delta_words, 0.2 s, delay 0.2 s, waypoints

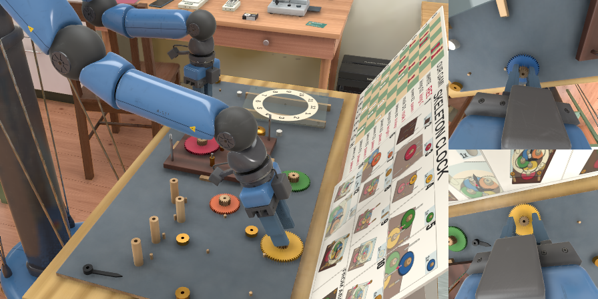R 107 635 670, 40 91 -13, -32 0 -95, 37. L -60 657 1196, -1 100 0, -62 -1 -78, 19. Base. Camera 685, 0 56 83, 100 0 0

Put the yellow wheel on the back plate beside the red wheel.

R down 18 tipaway 0 open 1 L right 1 up 1 tipright 1 close 19 B500500500
